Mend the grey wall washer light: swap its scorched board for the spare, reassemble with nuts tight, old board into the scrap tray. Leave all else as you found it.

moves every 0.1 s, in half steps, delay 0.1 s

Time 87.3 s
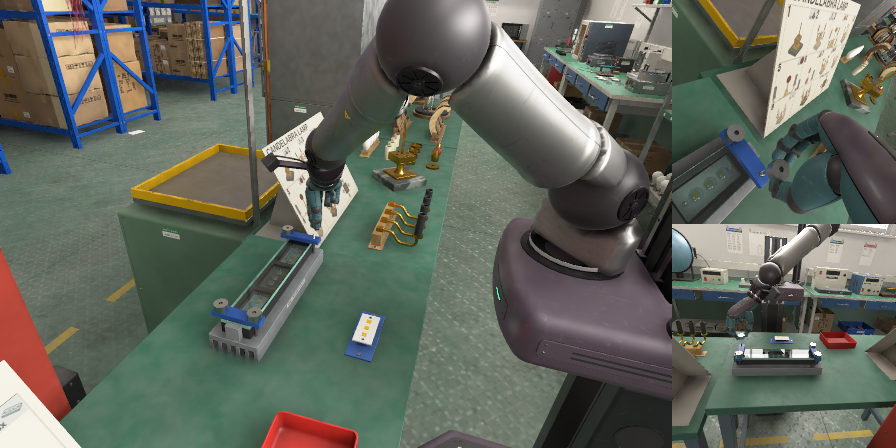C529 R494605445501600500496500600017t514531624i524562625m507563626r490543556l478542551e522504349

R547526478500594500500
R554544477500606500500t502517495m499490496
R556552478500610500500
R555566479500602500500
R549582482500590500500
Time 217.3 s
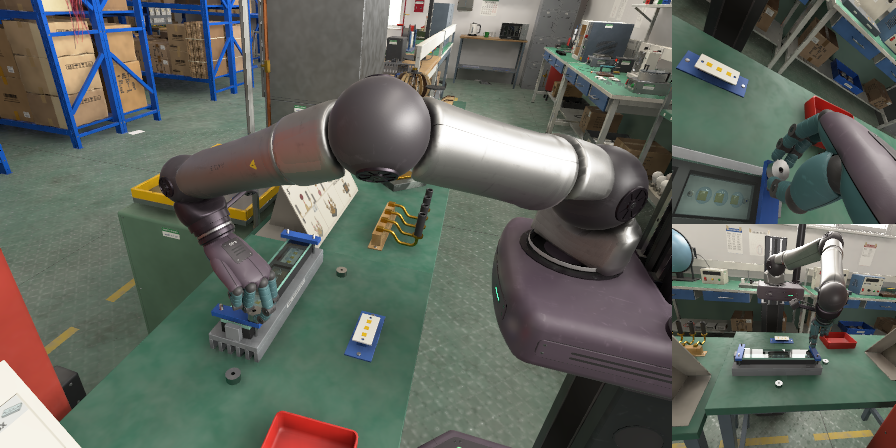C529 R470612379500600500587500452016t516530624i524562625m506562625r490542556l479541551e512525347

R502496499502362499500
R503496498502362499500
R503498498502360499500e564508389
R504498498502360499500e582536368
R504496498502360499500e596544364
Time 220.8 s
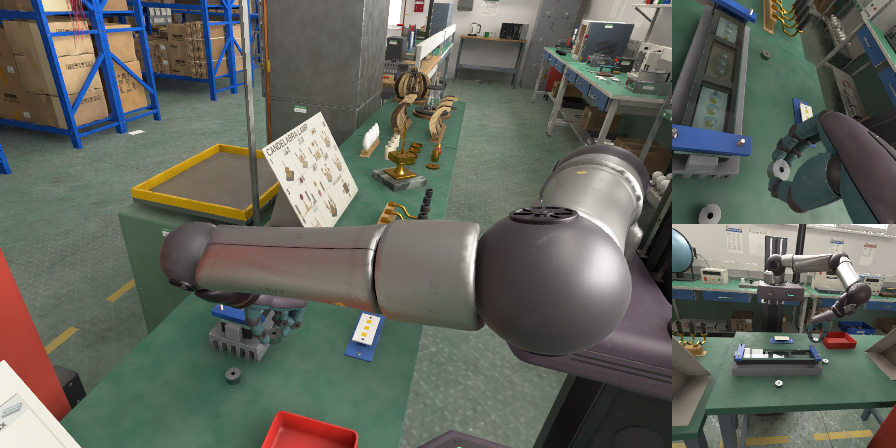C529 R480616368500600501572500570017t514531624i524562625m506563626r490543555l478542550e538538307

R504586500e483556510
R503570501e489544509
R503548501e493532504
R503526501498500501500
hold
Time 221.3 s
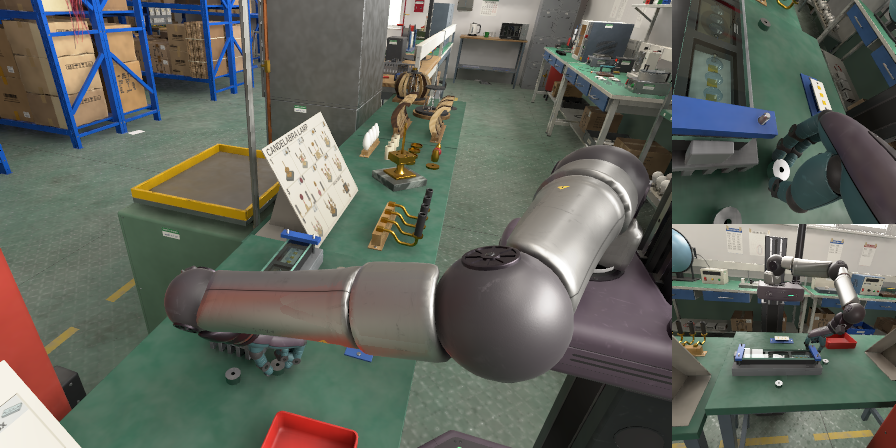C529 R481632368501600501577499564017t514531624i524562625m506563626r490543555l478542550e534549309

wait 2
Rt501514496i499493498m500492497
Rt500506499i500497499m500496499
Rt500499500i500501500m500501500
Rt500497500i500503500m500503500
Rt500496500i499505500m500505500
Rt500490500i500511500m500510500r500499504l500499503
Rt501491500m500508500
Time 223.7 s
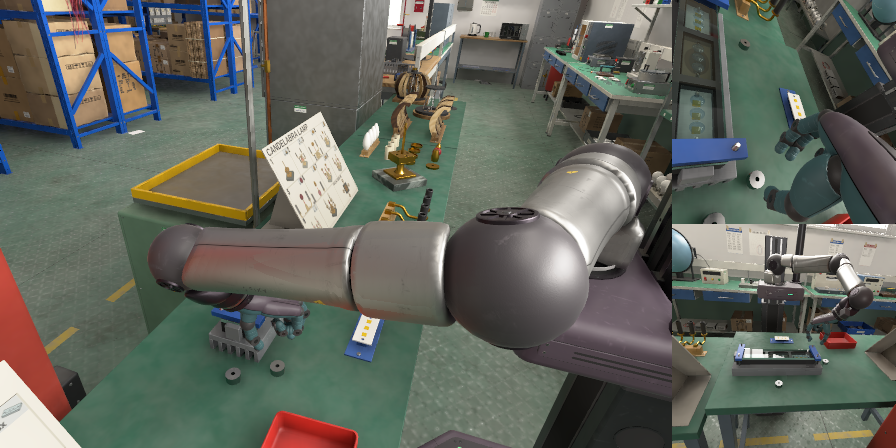C529 R480614368502600501584498555038t515520624i524573625m506573625r490541566l479539560e534540310

R474470523500610500500e416450613
R475486525500616500500e421432630
R476490522498618501500e433426635
R476492522498618501500e449430631
R475492521498618501500e463448612
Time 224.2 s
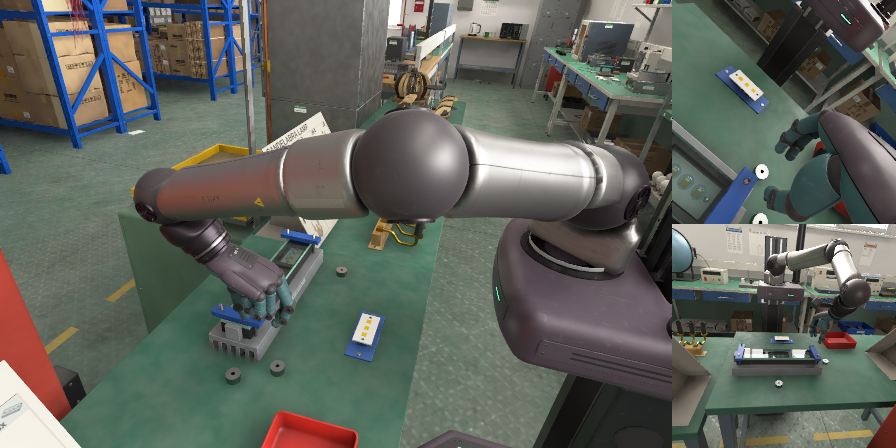C529 R474609372502600500597498477038t515520624i524573625m506573625r490541566l479539560e518529333

R473492522498618501500
R475494521498618501500
R475494521498620501500
R475494521498620501500
R474494523498618501500
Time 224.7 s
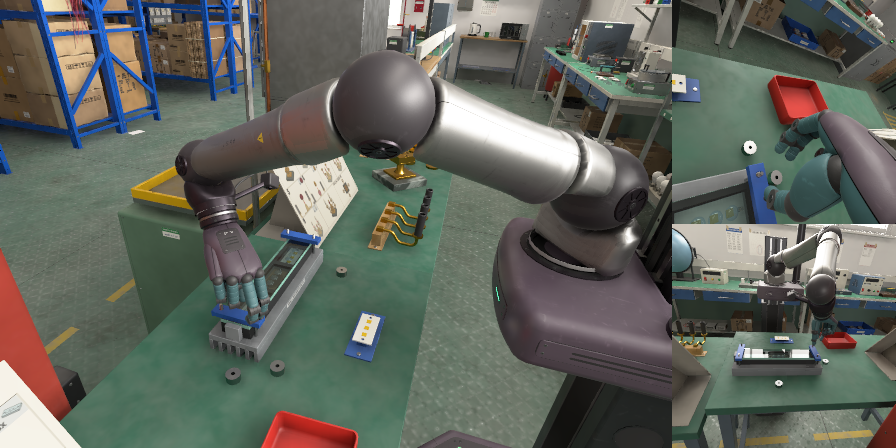C529 R468608377501600499545498411038t515520624i524573625m506573625r490541566l479539560e513520350

R474496523498616501500
R479506521498600501500
R485520515499576503500
R493524508501546502500
hold
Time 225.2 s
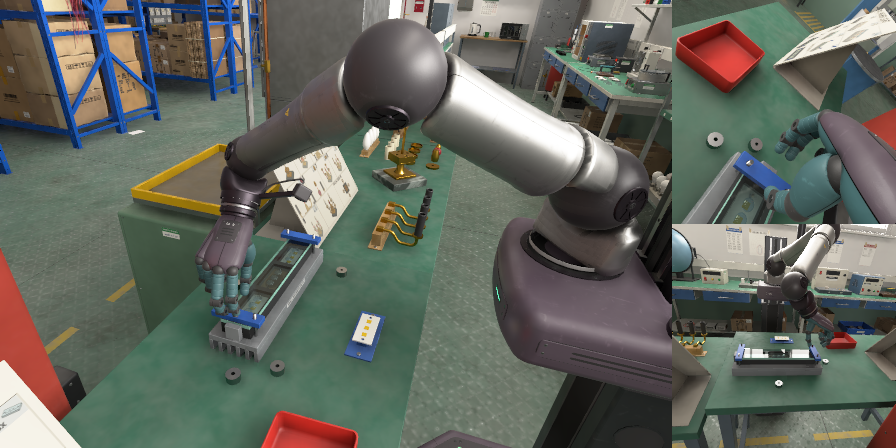C529 R463609380500600497475497403038t515520624i524573625m506573625r490541566l479539560e515513353

R501506502500508500500
hold
hold
hold
R502508503t500501500i500499500
R502520503t500507499i500497499m500497499r500500499l500500499
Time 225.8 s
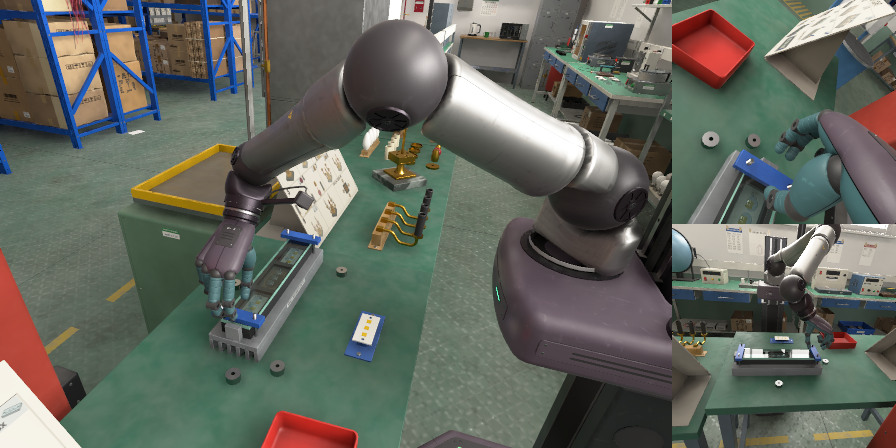C529 R463611381500600498469498405038t515520624i524573625m506573625r490541566l479539560e515513352

R502528503t500503500i500499500m500499500r500499500
R503528501t500509499i499496500m500496500r500500498l500501498
R502520499t500497501i500501501m500501501r500500501l501500500
hold
R503502501501500502500r500500501
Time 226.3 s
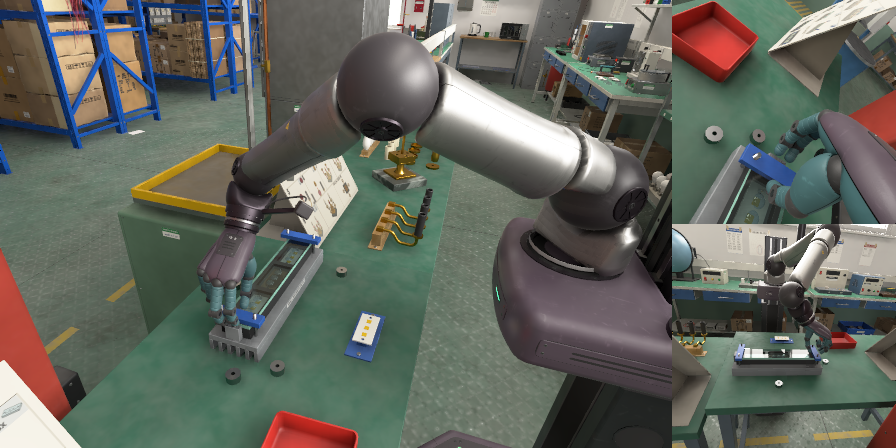C529 R463616381500600498469498405028t515527624i523570625m506570625r490540565l478539558e514516353

hold
hold
Rt500498500
Rt500505500i500494500m500495500
hold
Ri500494500m500495500
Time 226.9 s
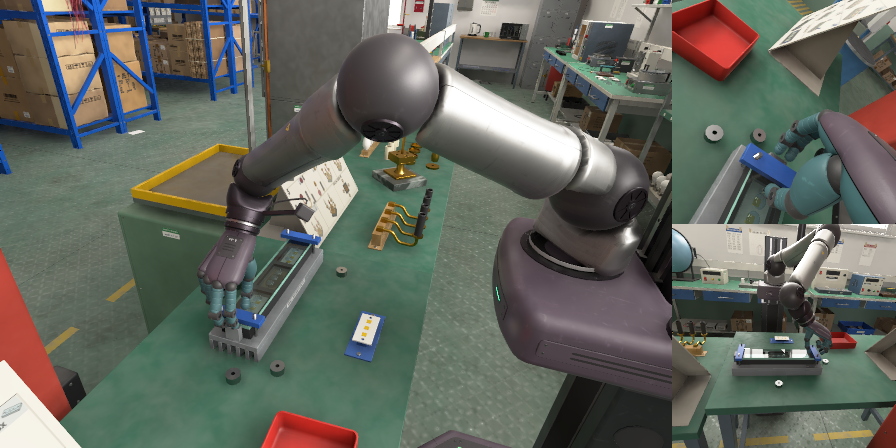C529 R463616381499600498469498405033t515523624i524571626m506571625r490540566l479539559e514516353

Rt500505500i500494500m500495500
Rt500504500i500494500m500495500
Rt500505500i500494500m500495500
Rt500500499i500498500m500495500
Rt500503499i500497499m500499499
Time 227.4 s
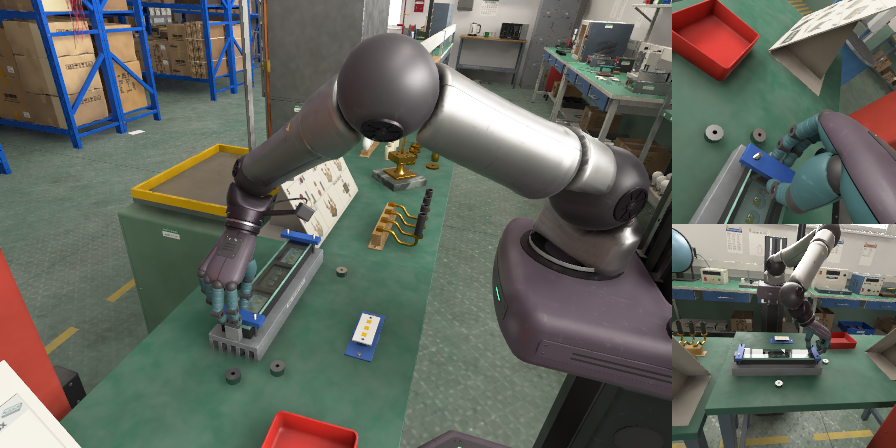C529 R463616381499600498469498405019t515528625i524562626m506563626r490540566l479539559e514516353

Rt500508498i499495498m500498498r500500499l500500499
Rt501514497i499493498m500496498r500500497l500500497
R504494503t501515496i499492498m500495498
R503484501r500500497
R503472501i498491497m500494498r500500497l501501498e504492495
R501466502l501501498
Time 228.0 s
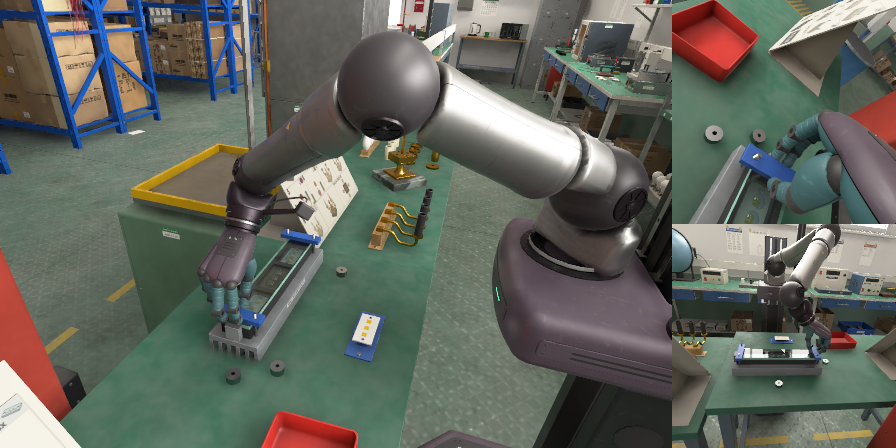C529 R463615381499600498469498405017t515530624i525562626m506563625r490540563l479539556e514516353

R501466502r500500497l501501498
R501466502r500500497l500500498
R504462503
R507458501r500501497l500500498
R525460500
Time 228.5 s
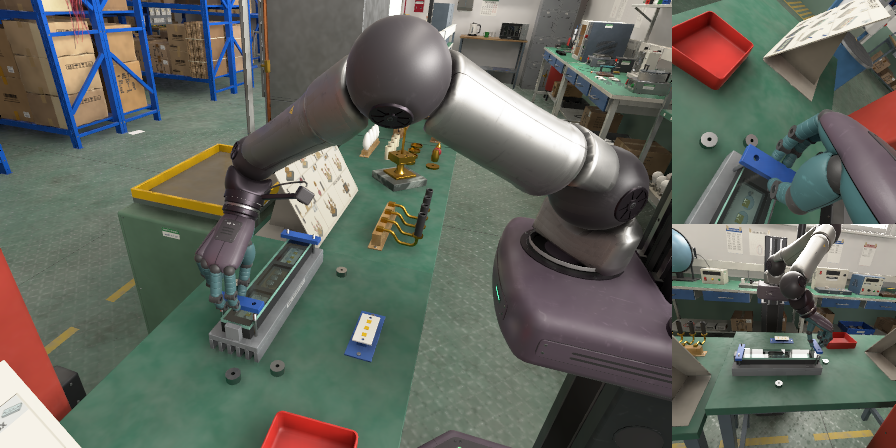C529 R463608381499600498469498405017t515529624i524561626m507562625r490540559l479540553e516512351

R555472497
R586490498r499501499l500501499
R607516503
R612538516e507494492
R604558531t502513497r500502499l500501499
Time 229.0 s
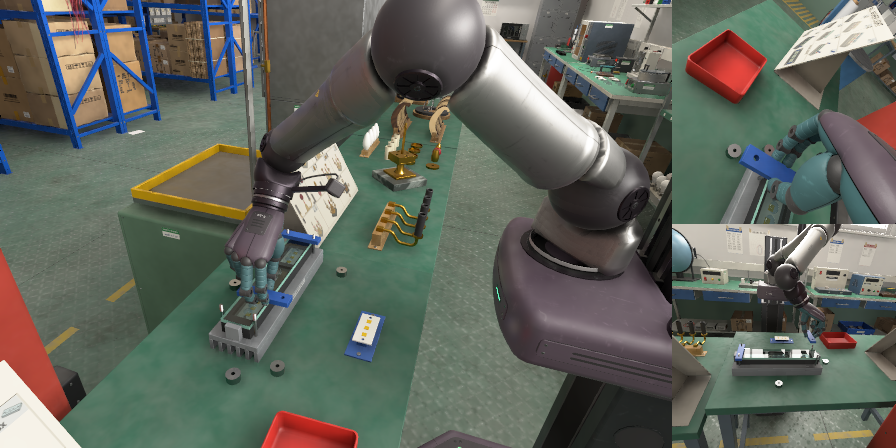C529 R477605381498600498469498405017t515529624i524561626m507562625r490542557l478541551e521505349

R593572544
R578580550
R562586546
R543588536
R526582522e464564527
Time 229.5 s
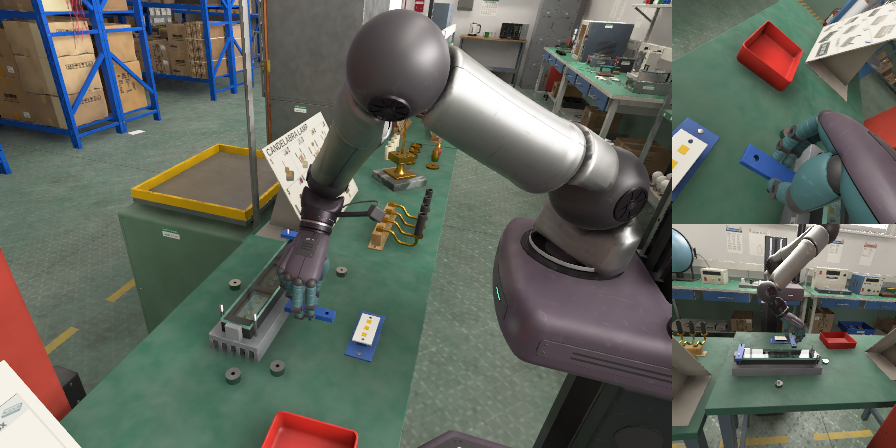C529 R494621390499600498469498405017t515529625i524561626m507562625r490543556l478542551e516511354

R513566511
R507542505500500500500
R503520501
R503506501
hold
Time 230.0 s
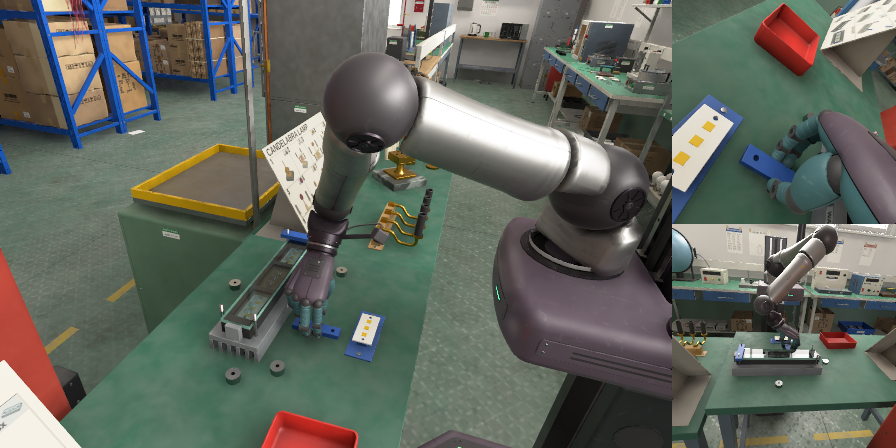C529 R496633391499600498469498405017t515529625i524561626m507562625r490543556l478542551e511521358

hold
Rt501507498i500496499m500497499
Rt500499500i500499500m500499500
Rt500498500i500502500m500502500
R503496501t500496500i499504500m500504500
R502476503t500492500i500512500m500510500r500499502l500499501
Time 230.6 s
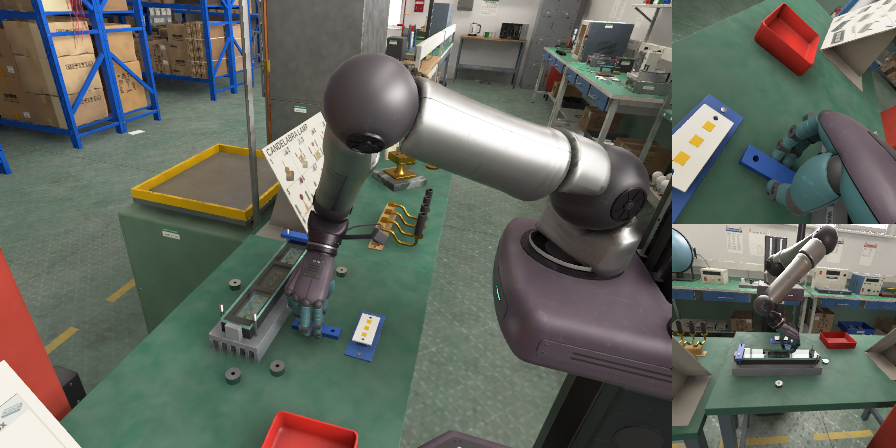C529 R496633391499600498469498405021t515527625i524562626m507563625r490543556l478542551e510521358

R500450512i500510500r500496504l501498505
R493432541t500496500i500506500r500499505l500499504
R486430574t501500500r500499503l501498504
R480438605t500501500r500501504l500499504e494492563
R478446622l501499504e488506577
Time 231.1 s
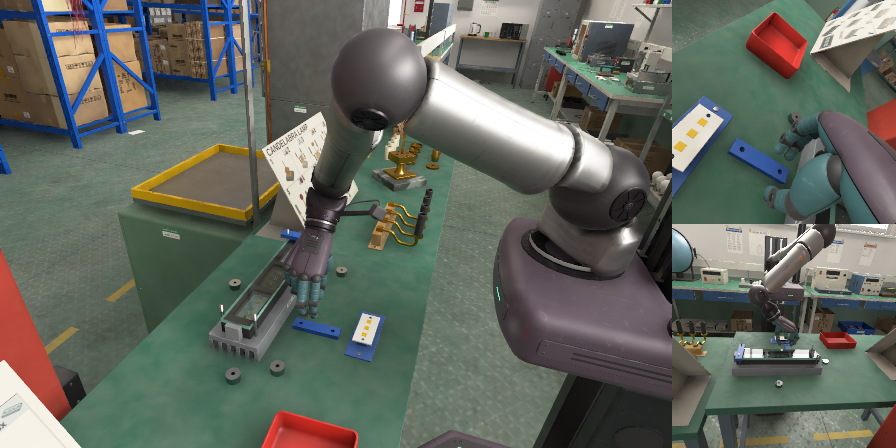C529 R495622399499600498469498405037t515521625i523572626m507572625r490541561l478539555e512516360

R477452627r500501503e487514585
R477454627r500500502
R478456629l500500501
R478456629r500499501
R477458627r500499501
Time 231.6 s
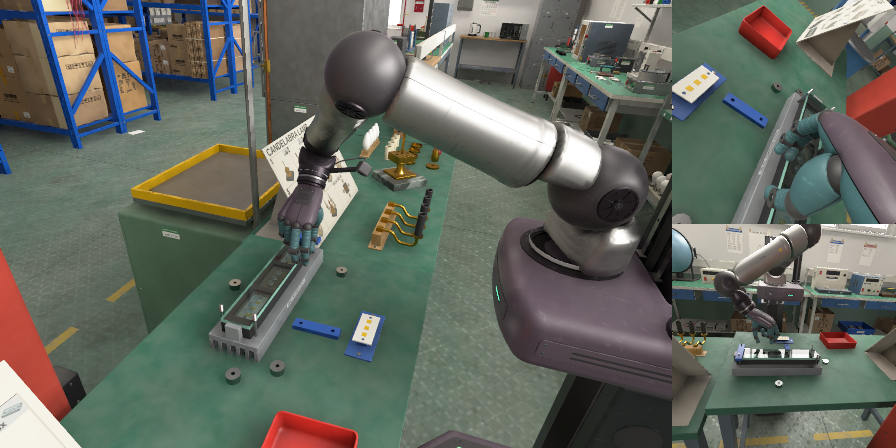C529 R489612426499600498469497405036t515521625i523572626m507572625r490541565l479539559e510517378

R478464622
R483492594
R491520562r500500501
R496526530
hold
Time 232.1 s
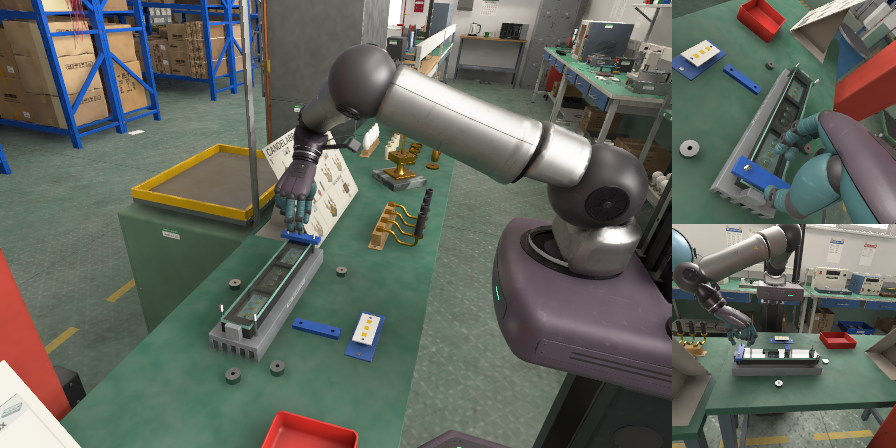C529 R485609447499600497469497405036t515521625i523572626m507572625r490540566l479539559e511523397

hold
hold
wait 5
R501510497
R501522497
R499530498
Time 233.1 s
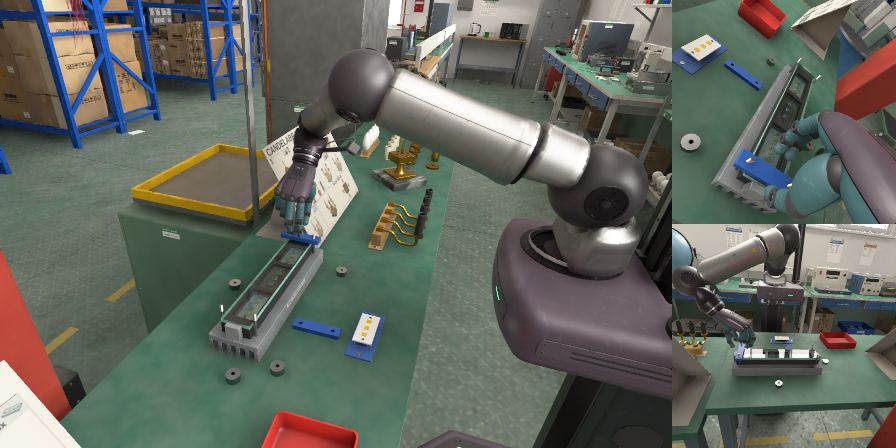C529 R485611447499600498469498405036t515521625i523572626m507572625r490540566l479539559e511525399

R500528500
R502518499
hold
R502502499
hold
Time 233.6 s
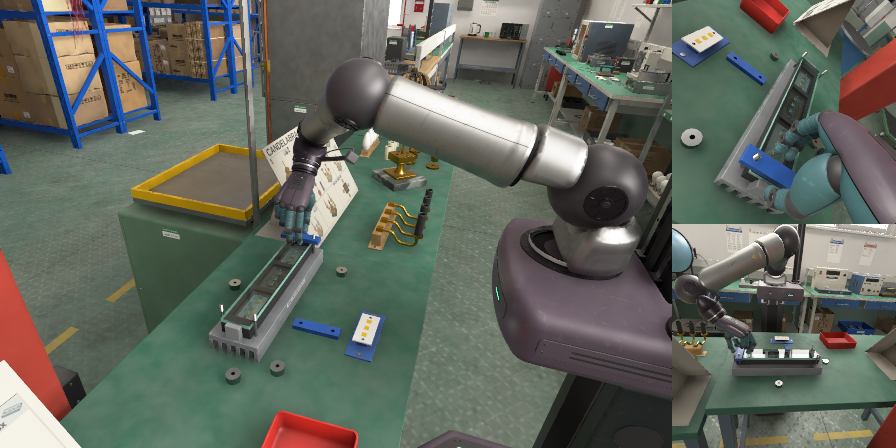C529 R484616447499600498469498405036t515521625i523572626m507572625r490540566l479539559e510527400

hold
Rt500506500i500493500m500495500
hold
Rt500506500i500493500m500495500
Rt500505500i500493500m500495500
Rt500505500i500493500m500495500
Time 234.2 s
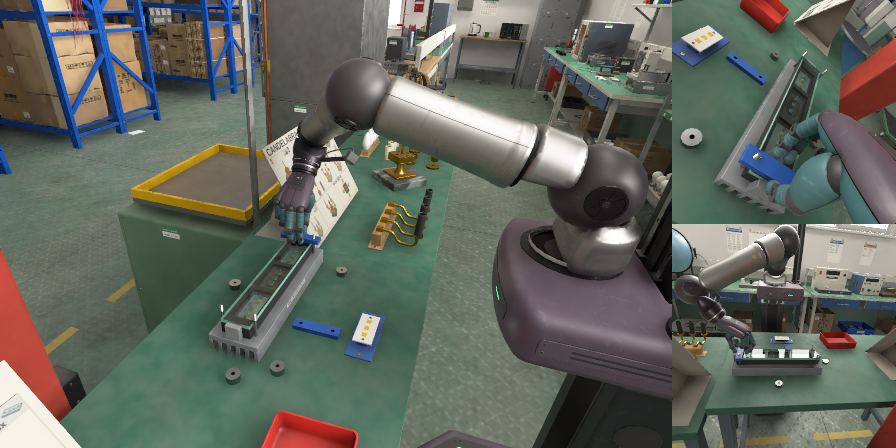C529 R484616447499600498469498405024t515527625i523565626m507567625r490540566l479539559e510528400

Rt500505500i500493500m500494500
Rt500500499i500498499m500494500
R503500501m500494500
Rt501508498i499493498m499498499r500500499
Rt501515497i499491498m499498498r500500497l500501498
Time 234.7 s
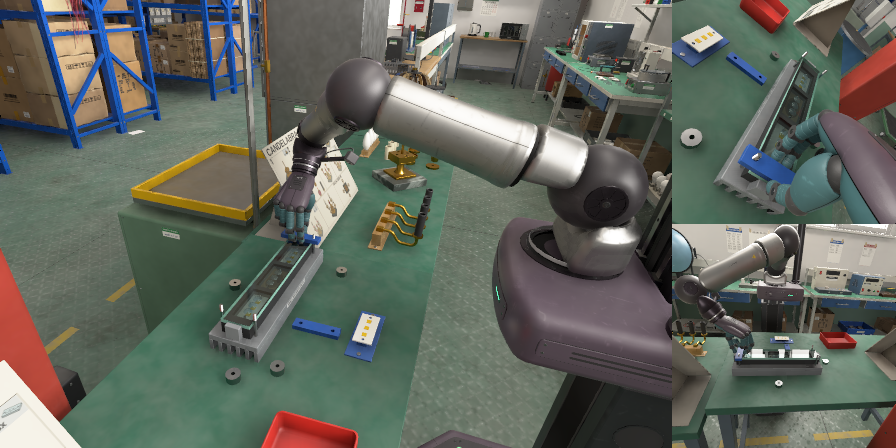C529 R484616447499600498469498405020t515527625i524561626m507561626r490540566l479539559e510528400

Rt501519496i499490498m499496497l501500497
Rt501517496m500495497r500500497l501501497
R502494499i498489497r500500497l501501498
R502484499m500494497r500500497l501500498
R502472499i498489496r500500497l500500498
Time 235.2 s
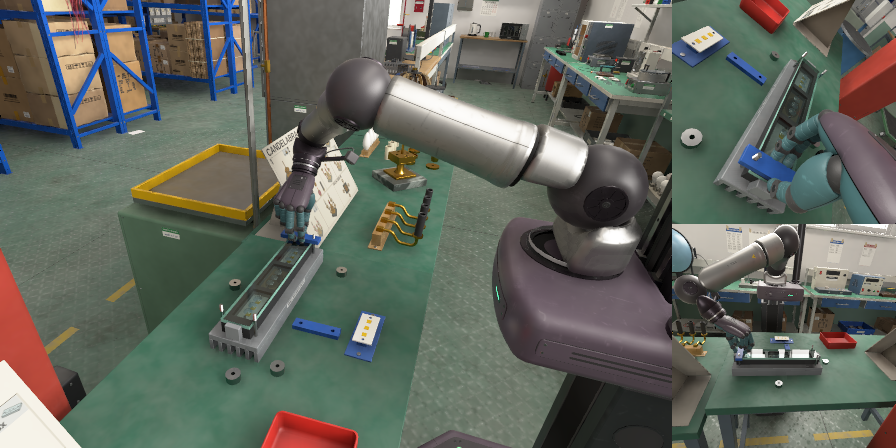C529 R484616447499600498469497405017t515529625i525561627m507562625r490540562l479540556e510528400

R502466499
R503464501r500500497l500500498
R503464501
R503460498500502500500r500501497l500501498
R504454495500506500500
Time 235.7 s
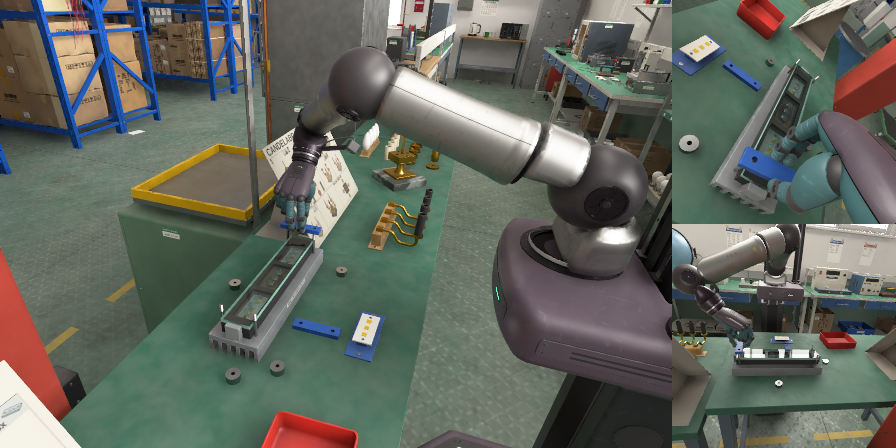C529 R485609447499600498469498405017t514529625i525560626m507562625r490540558l479540553e511524399

R510460481500522500500e503466469
R522478458500550500500t504516496r499501499l500501499e504456441
R532502434500578500500e505446415
R540520419500598500500e511442396
R545530411500606500500r500502499e516444388
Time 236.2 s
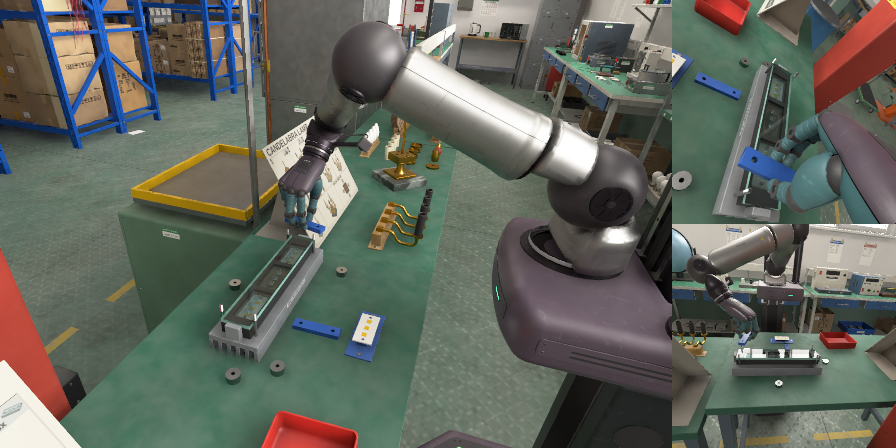C529 R488604440498600498440498420017t514529625i525560626m507562625r490542556l478542551e512516390

R546536410500610500500e522450383
R548538409500612500500e530454376
R550538408500612500500e538460370
R548544414499606498500e538478370
R546560422499596498500e528506377
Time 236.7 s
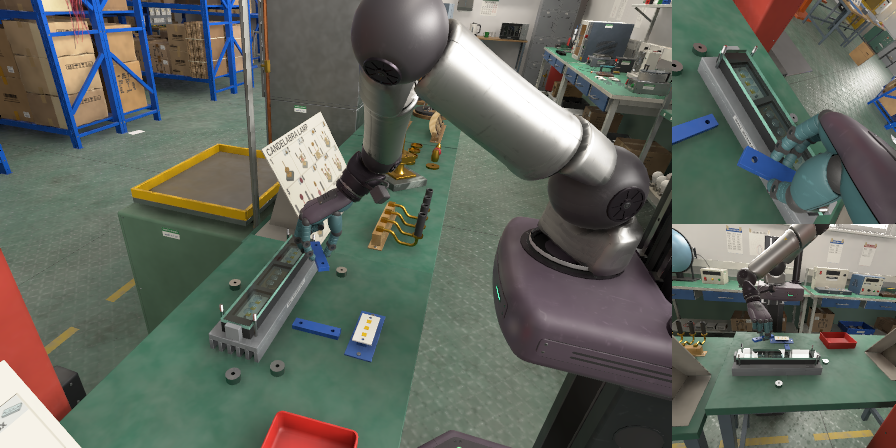C529 R496612420497600500401497489017t515529625i525560626m507562625r490543556l478542551e517505365

R538576440499574498500e507540400
R525588463502548499500
R514584483
R507568496
R502546499500502500500
